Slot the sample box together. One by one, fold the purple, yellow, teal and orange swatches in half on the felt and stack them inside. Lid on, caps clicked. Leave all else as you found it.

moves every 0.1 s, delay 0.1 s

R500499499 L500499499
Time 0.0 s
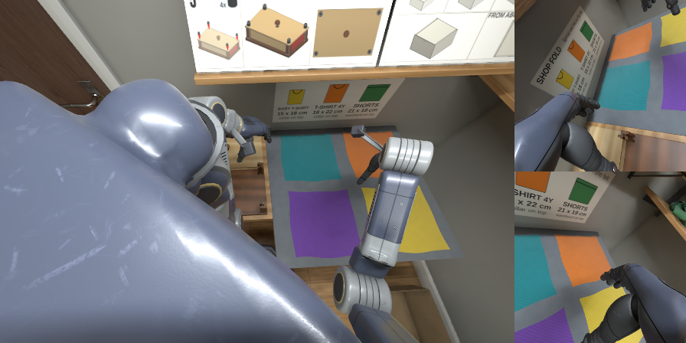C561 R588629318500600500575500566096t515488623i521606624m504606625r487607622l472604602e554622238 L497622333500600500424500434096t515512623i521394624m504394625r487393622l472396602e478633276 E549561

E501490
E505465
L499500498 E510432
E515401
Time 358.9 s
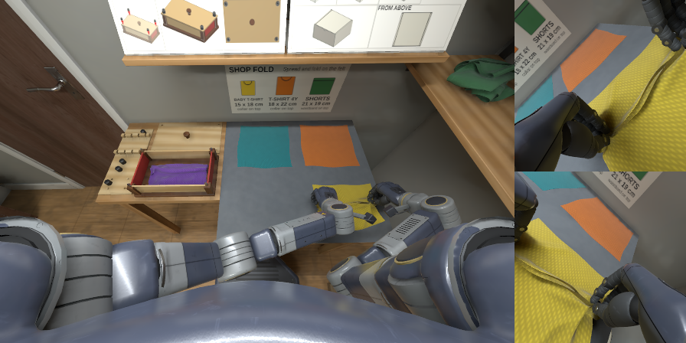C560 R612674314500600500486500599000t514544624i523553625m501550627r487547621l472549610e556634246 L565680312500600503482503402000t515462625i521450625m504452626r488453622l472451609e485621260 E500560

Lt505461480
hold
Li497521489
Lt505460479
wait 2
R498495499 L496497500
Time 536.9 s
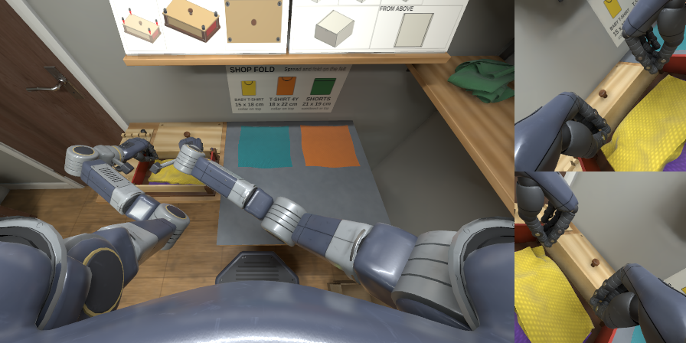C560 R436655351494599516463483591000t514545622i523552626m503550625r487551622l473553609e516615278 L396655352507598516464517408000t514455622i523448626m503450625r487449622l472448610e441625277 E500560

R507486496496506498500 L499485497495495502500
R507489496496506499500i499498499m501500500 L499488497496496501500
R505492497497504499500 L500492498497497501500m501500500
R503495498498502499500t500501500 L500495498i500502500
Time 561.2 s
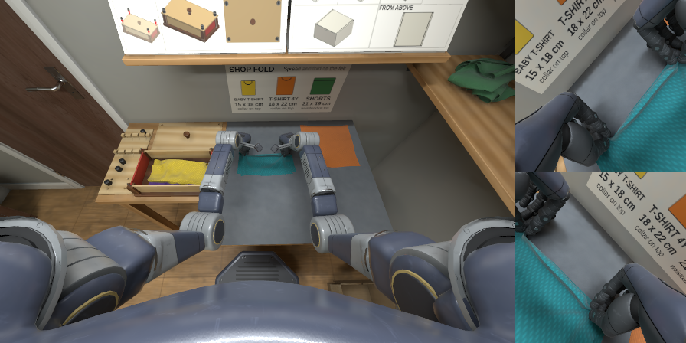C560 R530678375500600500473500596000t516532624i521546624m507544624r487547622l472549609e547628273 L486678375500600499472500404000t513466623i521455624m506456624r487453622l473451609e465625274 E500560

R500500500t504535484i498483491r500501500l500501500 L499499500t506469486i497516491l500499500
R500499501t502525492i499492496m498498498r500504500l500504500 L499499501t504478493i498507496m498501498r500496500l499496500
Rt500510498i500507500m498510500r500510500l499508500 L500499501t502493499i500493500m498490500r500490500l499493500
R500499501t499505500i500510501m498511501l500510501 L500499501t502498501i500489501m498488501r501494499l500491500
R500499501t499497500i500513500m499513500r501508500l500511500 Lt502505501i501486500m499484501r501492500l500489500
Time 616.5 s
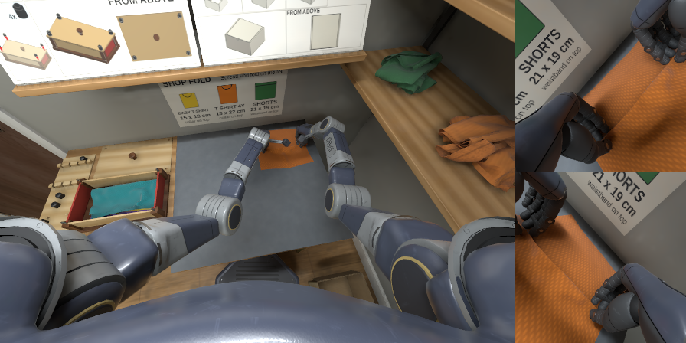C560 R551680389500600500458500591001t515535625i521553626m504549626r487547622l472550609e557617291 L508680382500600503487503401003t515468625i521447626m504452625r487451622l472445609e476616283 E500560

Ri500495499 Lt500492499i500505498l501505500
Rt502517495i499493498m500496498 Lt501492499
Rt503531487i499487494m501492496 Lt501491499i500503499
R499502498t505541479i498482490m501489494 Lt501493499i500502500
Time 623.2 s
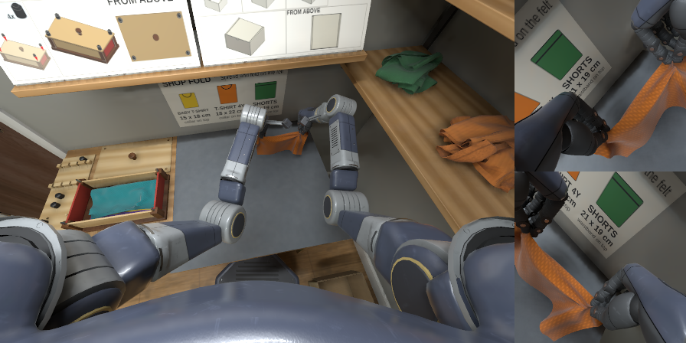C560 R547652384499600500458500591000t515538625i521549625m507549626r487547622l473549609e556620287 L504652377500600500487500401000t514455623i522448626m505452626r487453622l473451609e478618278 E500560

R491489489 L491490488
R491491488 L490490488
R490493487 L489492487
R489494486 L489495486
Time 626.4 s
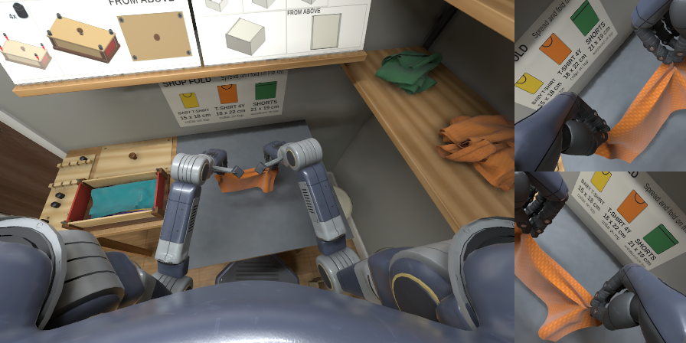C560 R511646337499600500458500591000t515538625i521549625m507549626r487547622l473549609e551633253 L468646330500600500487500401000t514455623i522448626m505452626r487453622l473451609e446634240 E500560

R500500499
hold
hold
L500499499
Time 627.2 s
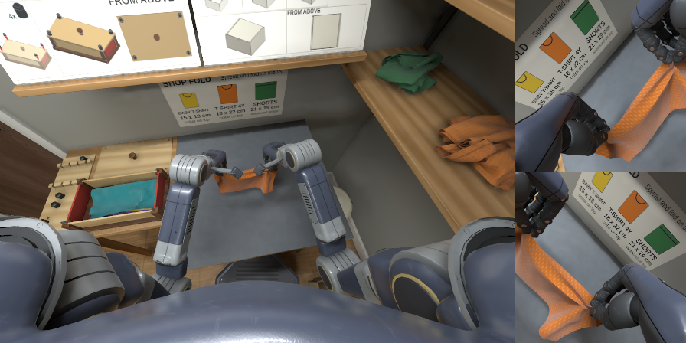C560 R511646336499600500458500591000t515538625i521549625m507549626r487547622l473549609e551633252 L468646330500600500487500401000t514455623i522448626m505452626r487453622l473451609e446634239 E500560

R500508505 L499508504
R499510506 L498510506
R499510507 L498510508
R499509508 L499509508
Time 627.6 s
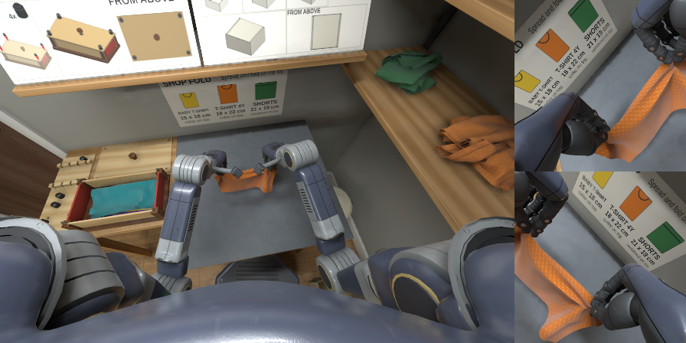C560 R510650339499600500458500591000t515538625i521549625m507549626r487547622l473549609e551633252 L468650332500600500487500401000t514455623i522448626m505452626r487453622l473451609e446634239 E500560

R499508509 L499508509
R499507510 L498507510
R498507511 L498507511
R498507511 L498508510
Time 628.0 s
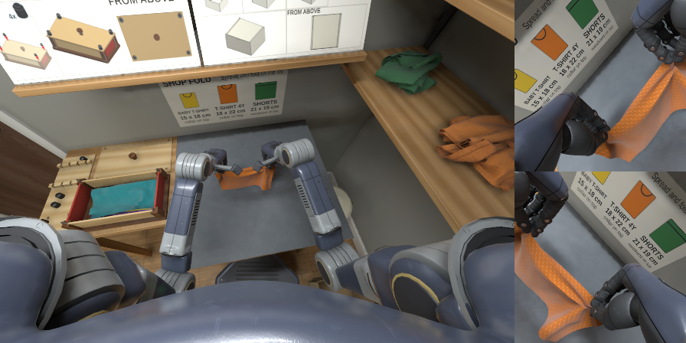C560 R510654343499600500458500591000t515538625i521549625m507549626r487547622l473549609e550633255 L467654337500600500487500401000t514455623i522448626m505452626r487453622l473451609e448634241 E500560

R498507510 L498507510
R499507510 L498507510
R499508509 L499508510
R498508510 L499508510
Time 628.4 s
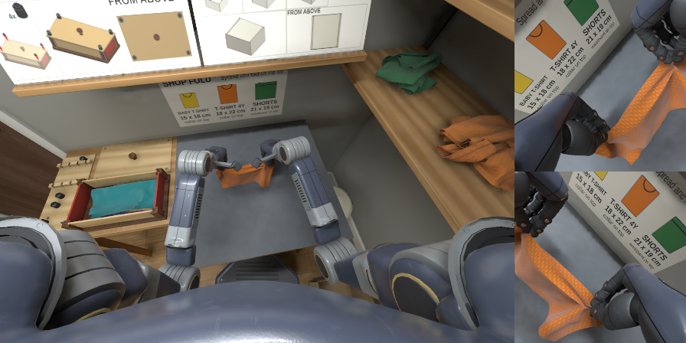C560 R509658348500600500458500591000t515538625i521549625m507549626r487547622l473549609e550632258 L466658342500600500487500401000t514455623i522448626m505452626r487453622l473451609e451634244 E500560

R498508510 L498508510
R498508509 L498508509
R499508509 L498508509
R499508509 L498508509
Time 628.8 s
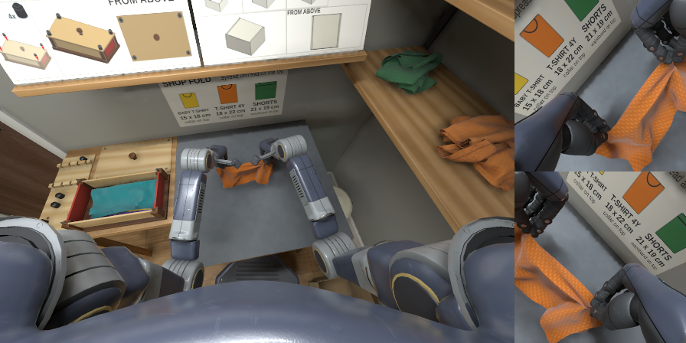C560 R508662353499600500458500591000t515538625i521549625m507549626r487547622l473549609e549632261 L466662346500600500487500401000t514455623i522448626m505452626r487453622l473451609e453634247 E500560

R499509509 L499509509e509499506
R499509509 L499509509
R499509509 L499509508
R499509509 L498509508
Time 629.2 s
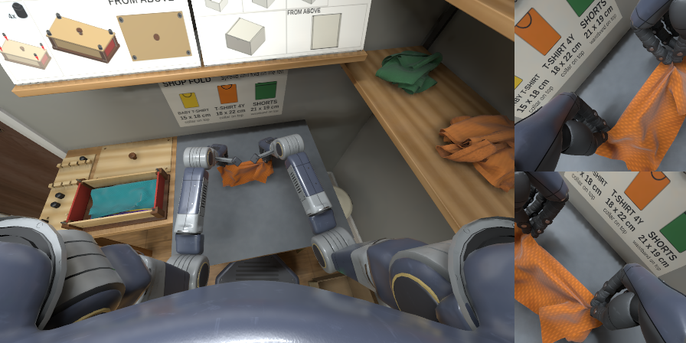C560 R508666357499600500458500591000t515538625i521549625m507549626r487547622l473549609e549631264 L465666351500600500487500401000t514455623i522448626m505452626r487453622l473451609e456633250 E500560

R498509508 L498509509
R498509508 L498509509
R499509508 L499509508
R499509508 L499509508
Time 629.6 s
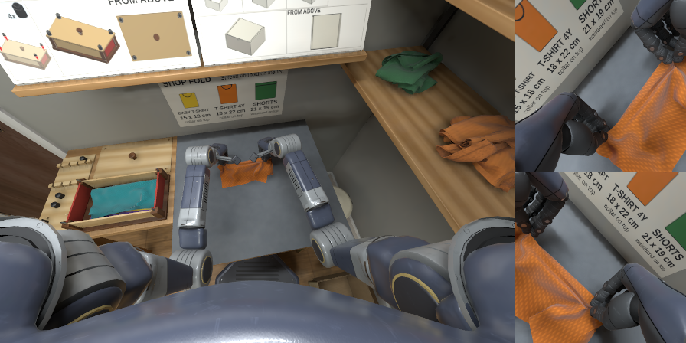C560 R507670361500600500458500591000t515538625i521549625m507549626r487547622l473549609e548630267 L464670355500600500487500401000t514455623i522448626m505452626r487453622l473451609e458633253 E500560

R499509508 L498510508
R499510508 L498510508
R499510508 L499510508
R499510507 L499509507
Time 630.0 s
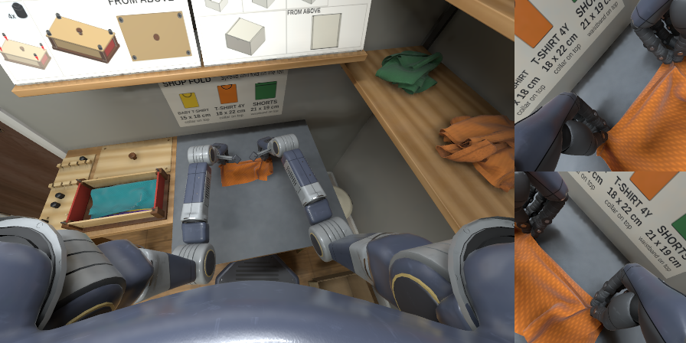C560 R506675365499600500458500591000t515538625i521549625m507549626r487547622l473549609e547629270 L464675359500600500487500401000t514455623i522448626m505452626r487453622l473451609e460632256 E500560

R499508505 L499507505
R499504504 L499505504
R500502502
L500500500
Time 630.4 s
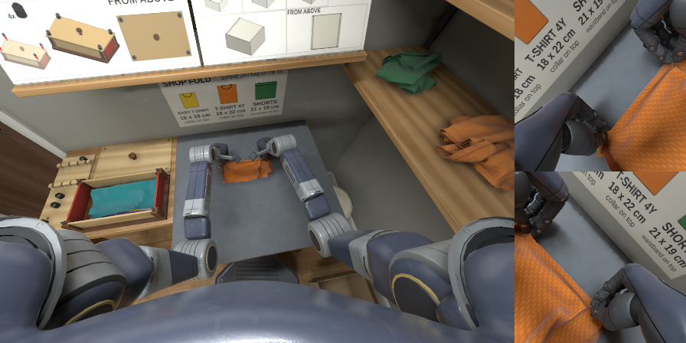C560 R506678368499600500458500591000t515538625i521549625m507549626r487547622l473549609e547628272 L463678361500600500487500401000t514455623i522448626m505452626r487453622l473451609e461631258 E500560

hold
hold
hold
hold
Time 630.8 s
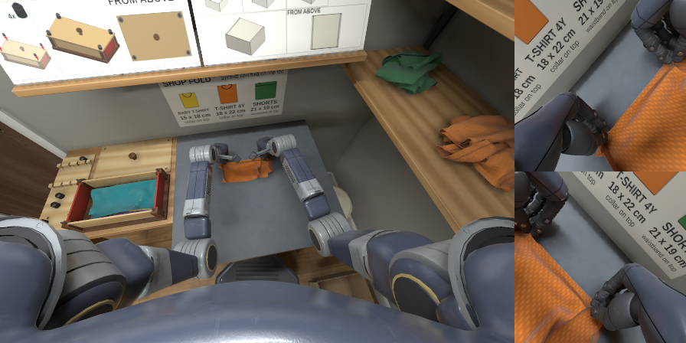C560 R506678368499600500458500591000t515538625i521549625m507549626r487547622l473549609e547628273 L463678361500600500487500401000t514455623i522448626m505452626r487453622l473451609e461631258 E500560

hold
R501500499
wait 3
R500499500 L500499501
R500498502 L500499503
R499498505 L499498505
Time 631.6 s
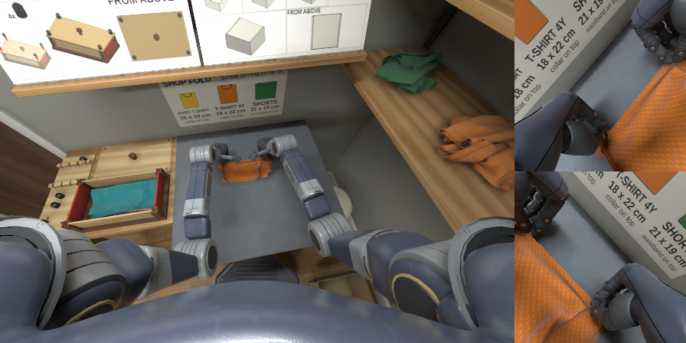C560 R506678368499600500458500591000t515538625i521549625m507549626r487547622l473549609e547628273 L463678362500600500487500401000t514455623i522448626m505452626r487453622l473451609e461631259 E500560

R499498507 L499497506
R499497508 L498497507
R499497507 L498498507
R499497507 L498498507
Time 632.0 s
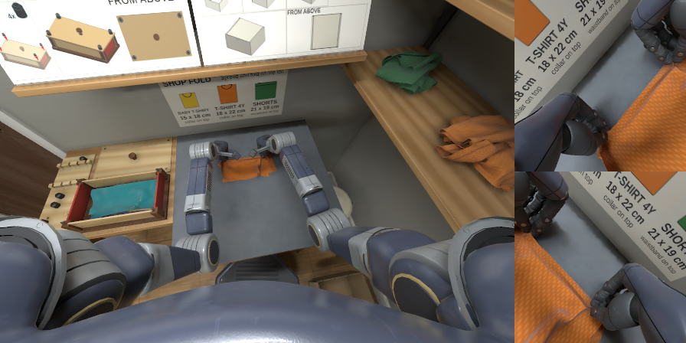C560 R506678371499600500458500591000t515538625i521549625m507549626r487547622l473549609e546626275 L463677365500600500487500401000t514455623i522448626m505452626r487453622l473451609e462630262 E500560

R500498507 L499498507
R500498507 L499498507
R499498507 L498498507
R499499507 L498499507
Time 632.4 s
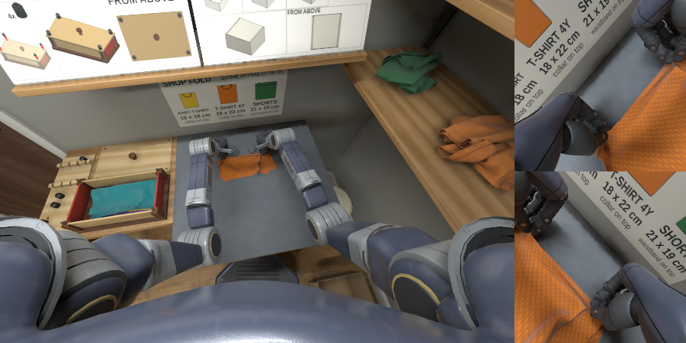C560 R505677375499600500458500591000t515538625i521549625m507549626r487547622l473549609e545624279 L462677368500600500487500401000t514455623i522448626m505452626r487453622l473451609e463629265 E500560

R499499508 L499499507
R499499507 L499499507
R499499507 L499499507
R499500507 L499500507
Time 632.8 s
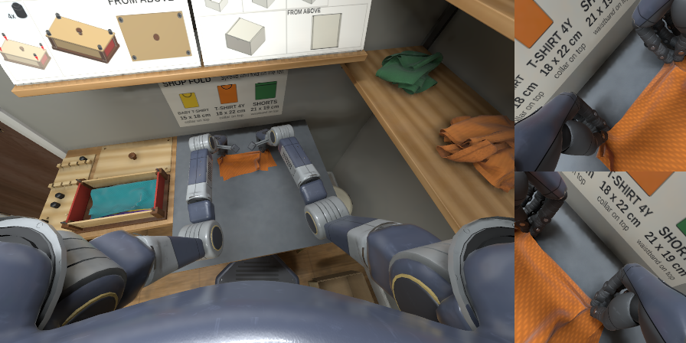C560 R505677378499600500458500591000t515538625i521549625m507549626r487547622l473549609e544622282 L462677372500600500487500401000t514455623i522448626m505452626r487453622l473451609e464627269 E500560

R499500507 L498500507
R499499507 L498499508
R499499507 L499500507
R499499507 L499500507
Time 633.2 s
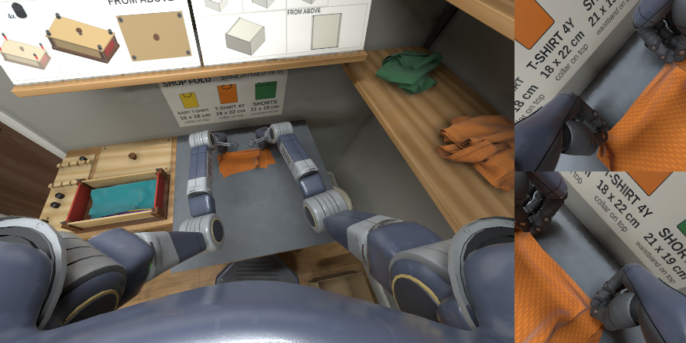C560 R504677382499600500458500591000t515538625i521549625m507549626r487547622l473549609e543620286 L461677375500600500487500401000t514455623i522448626m505452626r487453622l473451609e464626273 E500560

R499500507 L499499507
R499499507 L499499507
R499499506 L499499507
R499499505 L499500505
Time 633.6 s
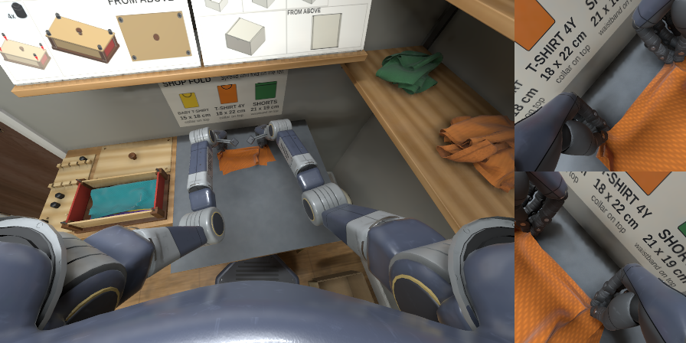C560 R504677385500600500458500591000t515538625i521549625m507549626r487547622l473549609e542617289 L461677379500600500487500401000t514455623i522448626m505452626r487453622l473451609e465624276 E500560

R499500504 L499499503
L499499501
hold
hold
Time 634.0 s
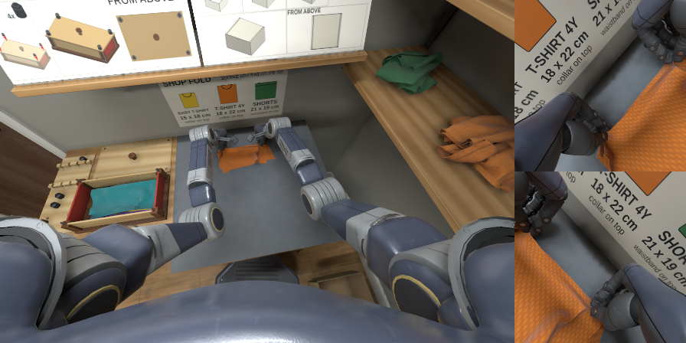C560 R503677388499600500458500591000t515538625i521549625m507549626r487547622l473549609e541615292 L460677381500600500487500401000t514455623i522448626m505452626r487453622l473451609e464623278 E500560

L500501499501500500500
L500502499502500500500
L501504498504500500500
L501505498504500500500
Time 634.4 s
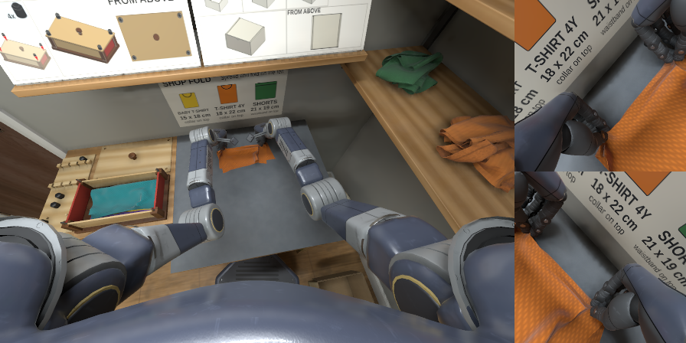C560 R503677388499600500458500591000t515538625i521549625m507549626r487547622l473549609e541615292 L460678381500600502487502401000t514455623i522448626m505452626r487453622l473451609e464623278 E500560

L501504498504500499500
Rt505538480 L500503498t505469483
Rt503530486i499488494m497492495r500502500l499503500 L501501498t504477488i498515493m500507495r500498500l499498500
Rt501514495i500498498m497498497r500506500l499507500 L501501497t502492497i499506497m500500498r500495500l499495500
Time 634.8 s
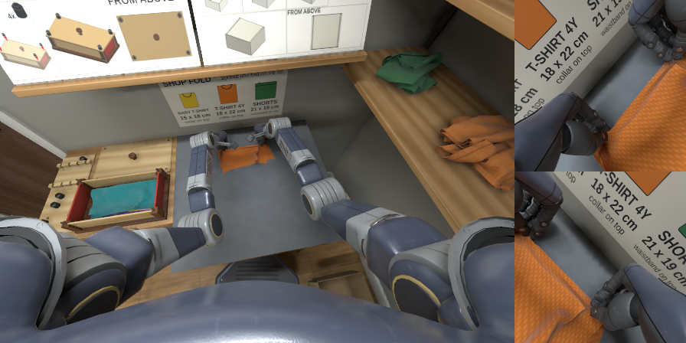C560 R503677388499600500458500591000t515538625i521549625m507549626r487547622l473549609e541615292 L460680381501600507487507401000t514455623i522448626m505452626r487453622l473451609e464625275 E500560

R500499500t500498499i500509500m498510500r500511500l500512500 L501501496t500508501i498492501m499491499r500492500l499490501
R500499500t500499500i500505500m500507500r500507500l500506500 L501500497501500500500t499506501i494498499m499495499r500494500l500494500
R500499500t500491500i500511500m500513500r500510500l500507500 L501499497t500514502i497493499m499490499r500492500l500493500
Rt500494501i500506501m500505500r500504500l500504500 Li498498498m500496499r500495500
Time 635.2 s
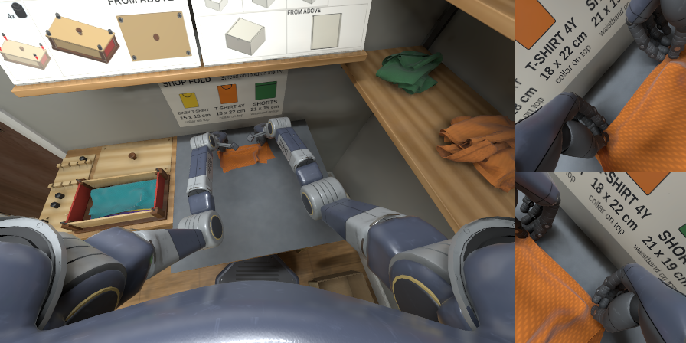C560 R503677388500600500458500591003t515538624i521556625m504556626r487556622l472558609e541615292 L461680380501600507487507401000t515459623i521444626m504445625r487446622l472443609e464625274 E500560

R500499500t500492500i500508500m500507500r500508500l500508500 L501500497t500514501i499493499m500494500r500493500l500493500
Rt500496500i500503500m500503500r500504500l500505500 L501500496t500512500i500496500
Rt500494500i500505500m500505500r500506500l500507500 L501501496t500513501i501496501m500496501r500495500l500495500
R500500499t500497500i500503500m500503500r500503500l500503500 L501501496t500513500i501496500m500496500r500495500l500495500
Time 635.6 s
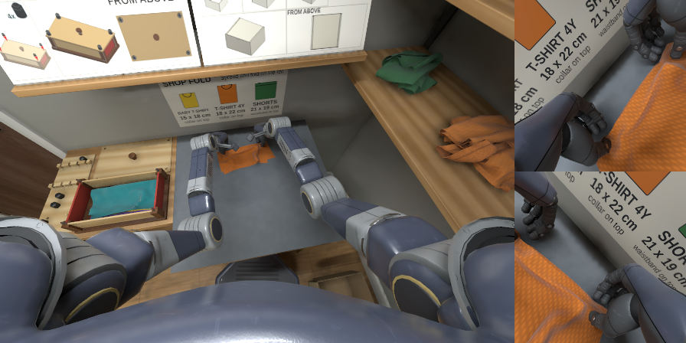C560 R503677388499600500458500591019t515530624i521564625m504564625r487564622l472566609e541614292 L461680379501600507487507401016t515470624i520438625m504438625r487438622l472436609e464626273 E500560

Rt500495500i500505500m500505500r500505500l500505500 Lt500511501i500497500
L501501496t500511500i500496500m500496500r500496500l500496500
L501501496t500508501
R501499499 L501501496t501508500i500496500m500496500r500496500l500496500
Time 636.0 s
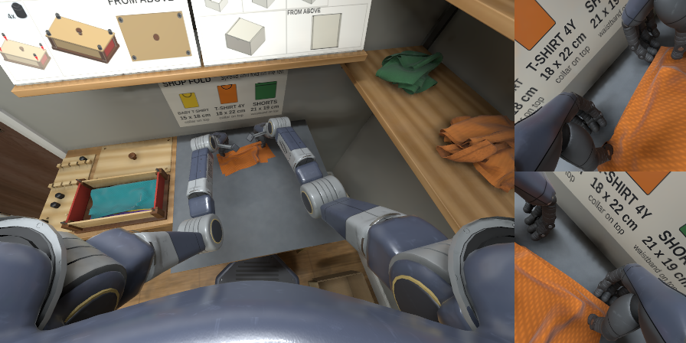C560 R503678388499600500458500591028t515525624i521569625m504569625r487569622l472571609e541614293 L461680378501600507487508401029t515478623i521434625m504434625r487433622l472431609e463626272 E500560

R501497499 L500501496t501506501
R501495498 L500501496t501505501r500498500
R500492497 Lt501503501
R500490496 Lt500502501
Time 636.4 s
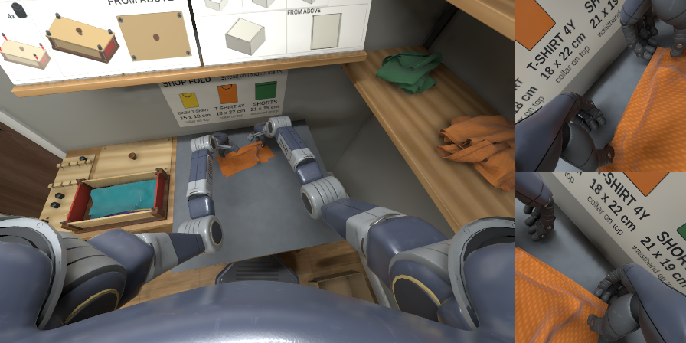C560 R503676388500600500458500591029t514525624i521569625m504569625r487569622l472571609e541614292 L461679378501600507487508401035t515480624i521431625m504431625r487430622l472428609e463627271 E500560

R500490495 Lt501501501
R501492494 L501502498t501501501
R501494493502500500500 Lt501500501
R500495492503500501500
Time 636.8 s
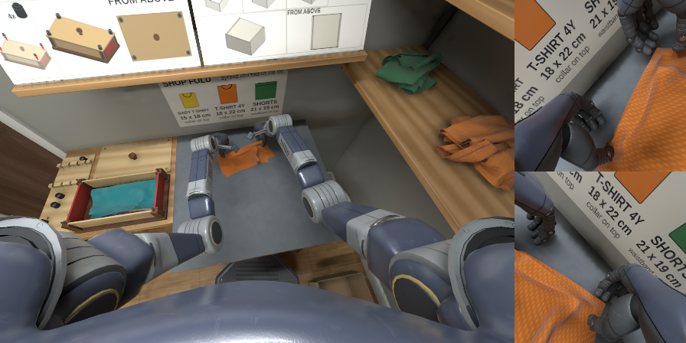C560 R504673387499600501458499591029t514525624i521569625m504569625r487569622l472571609e542616291 L461679378501600507487507401034t515479624i521430625m504431625r487430622l472428609e463627271 E500560

R500497490503500502500 Lt501499501
R500498489503500502500
R501499488503500501500 Lt501498500
R501500489504500501500
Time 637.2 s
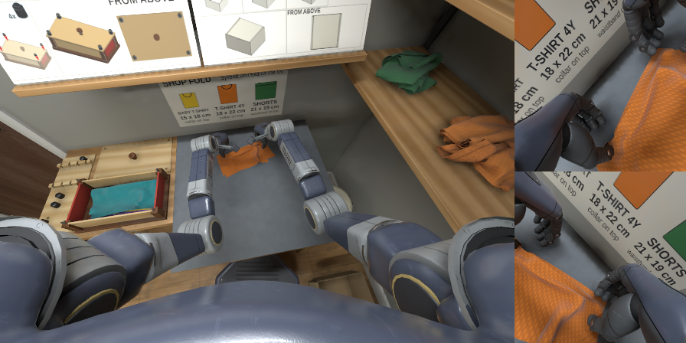C560 R503672383497600506458494591029t514525624i521569625m504569625r487569622l472571609e544621285 L461679378501600507487507401033t515478625i521430625m504431625r487430622l472428609e463627271 E500560

R500501489504500502500
R500501489503500502500 Lt502497499
R501502490502500501500
R501504490502500501500 L500502499
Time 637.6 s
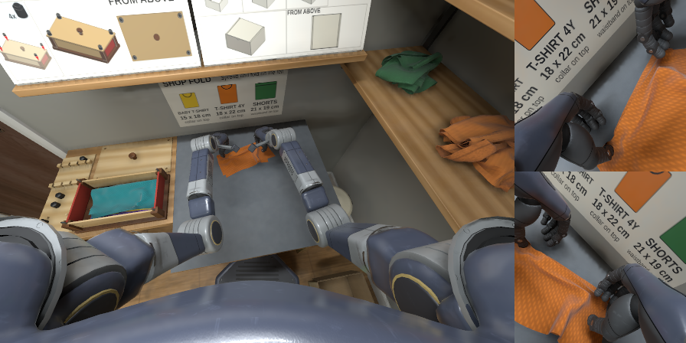C560 R503672378495599511459488590029t514525624i521569625m504569625r487569622l472571609e545625278 L461679378501600507487507401032t515478625i521430625m504431625r487430622l472428609e463627272 E500560

R500505491502500501500 Lt502497500
R500505491503500501500 Lt502496500
R501507491503500501500
R501507492502500501500
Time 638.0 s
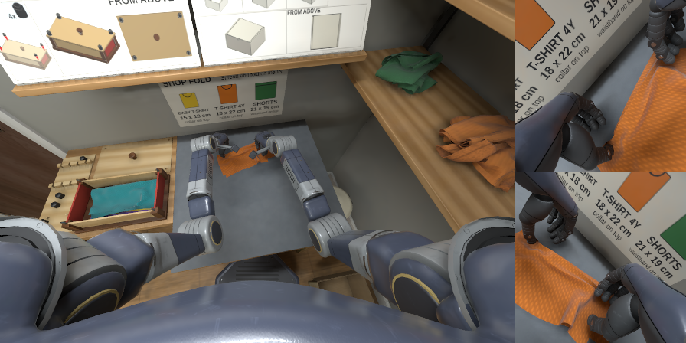C560 R504674375493599515459484590029t514525624i521569625m504569625r487569622l472571609e547628272 L461679377501600507487507401031t515477625i521430625m504431625r487430622l472428609e463627271 E500560

R500508494
R500509496 Lt501496500
R500508497
R500505499
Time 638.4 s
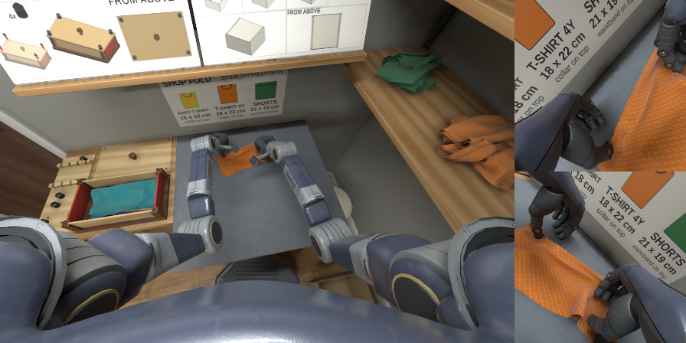C560 R504678373493599515459483590029t514525624i521569625m504569625r487569622l472571609e547629269 L461679377501600507487507401030t515476625i521430625m504431625r487430622l472428609e463627271 E500560

R501502500
R503501500
R505501500
R506501501t500499500 Lt502497499
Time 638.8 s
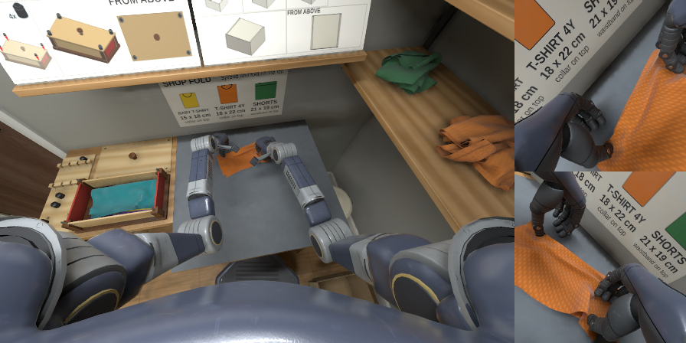C560 R504679373493599516459483590029t516525624i521569625m504569625r487569622l472571609e547629269 L461679378501600507487507401030t515475625i521430625m504431625r487430622l472428609e463627272 E500560

R506501501
R507500501
R507500501t498498501 Lt501498499
R506500501
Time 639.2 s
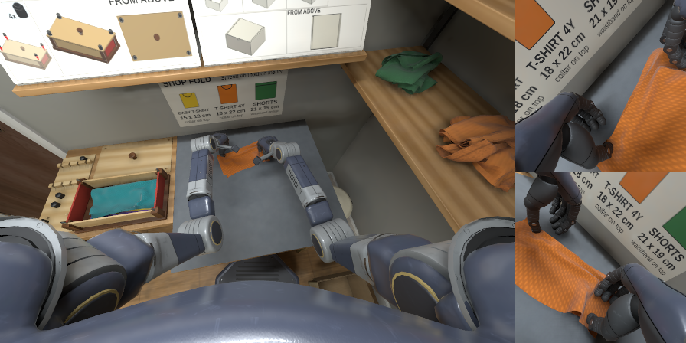C560 R507679373493599515459483590029t516525624i521569625m504569625r487569622l472571609e548629269 L461680377501600507487507401029t516474624i521430625m504431625r487430622l472428609e463627271 E500560

R506500501t497498501 Lt501499500
R506501501t497498500 Lt501500500
R506501502
R507501501
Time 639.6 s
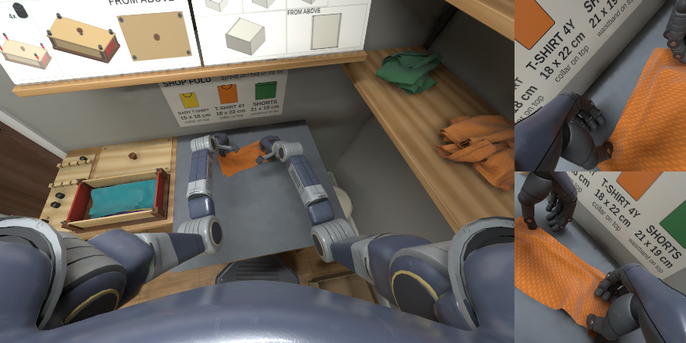C560 R509679374493599515459483590029t516525625i521569625m504569625r487569622l472571609e549629269 L461680378501600507487507401029t516474624i521430625m504431625r487430622l472428609e463627271 E500560

R506501501t497497500
R504501500 Lt500501501
hold
hold
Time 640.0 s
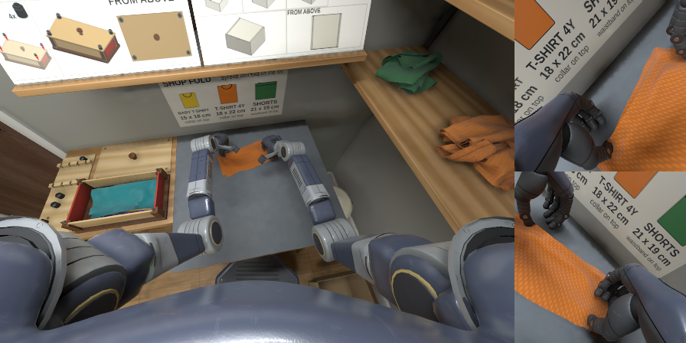C560 R511679375493599515459483590030t515524624i521569625m504569625r487569622l472571609e549629270 L461680378501600507487507401029t515475624i521430625m504431625r487430622l472428609e463627271 E500560

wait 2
R501497500t498496500i500502500m500502500r500502500l500502500 L500499499t500503500i500499500m500498500r500498500l500498500
R500494500t498495500l500503500 L500497499t500504500i500498500
R499489501t500497500 L501493499t500505500
R499487501t501500500 L501490499500499500500t500502500
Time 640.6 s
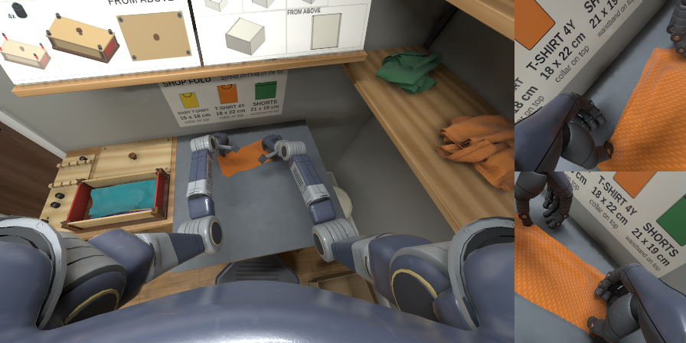C560 R511678374493599515459483590034t513521624i521571625m504571625r487571622l472573609e549629269 L461679377501600507487507401032t515476624i521430625m504429625r487429622l472427609e463627271 E500560

R498487504500498500500t502502500 L500491500500498500500
R496489507499497499500 L500494500500497500500t500499500e506497503
R494492509498496499500 L501496500499496500500
R493494510497495499500 L501497500499496500500
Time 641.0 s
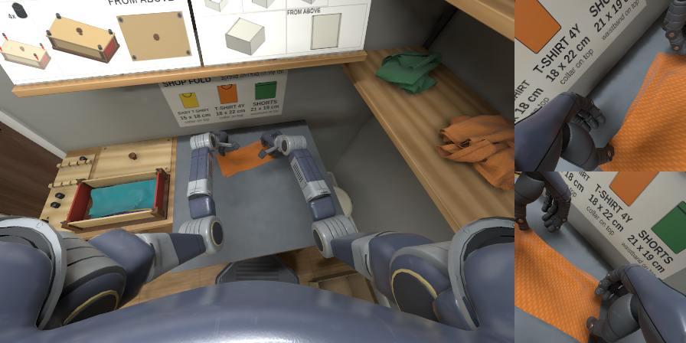C560 R511673377493599515457484589034t515522624i521571625m504571625r487571622l472574609e549628272 L462676377501600507490507401035t515479624i521429625m504429625r487428622l472426609e465626271 E500560

R494495511497495498500 L500497500499496500500
R493494511497496498500 L500496500500496500500
R492495510497496499500 L500496499500496500500
R492497510498496499500 L500497499499496500500
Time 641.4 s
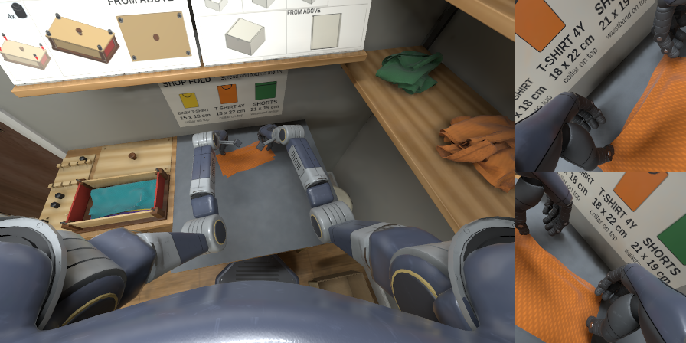C560 R508671381495599509451489586034t515522624i521571625m504571625r487571622l472574609e548624281 L462675378500600506496506400034t515478624i521429625m504429625r487428622l472426609e466626271 E500560

R493498511498496498500 L501497500499496500500
R492499511498496498500 L501497500499496500500
R491500510498496499500 L501497500499496500500
R491501510498496498500 L500497499499496500500
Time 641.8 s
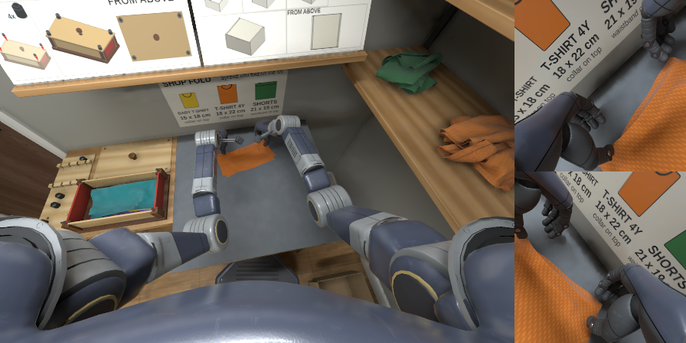C560 R504670386497600505445494583034t515522624i521571625m504571625r487571622l472574609e546618289 L462674378500600504502504400034t515478624i521429625m504429625r487428622l472426609e467625272 E500560

R492501511498497498500 L500496499500496500500
R492501510498497499500 L500496500500497500500
R493501507498497499500 L501497500499497501500
R495500505499498499500
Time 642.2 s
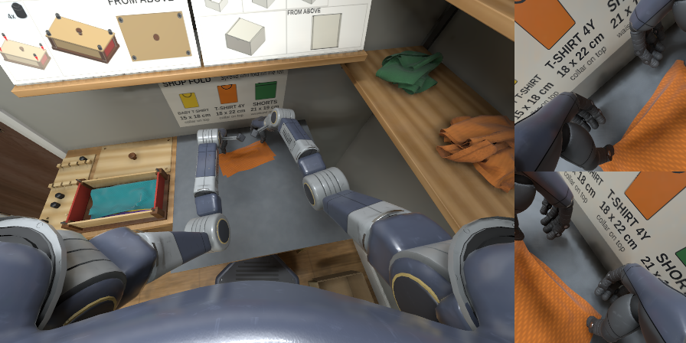C560 R501672391499600501440498580034t515522624i521571625m504571625r487571622l472574609e542609298 L462673378500600504508504400034t515478624i521429625m504429625r487428622l472426609e468625272 E500560

R498499502 L500499499500499500500
hold
R500499498
hold
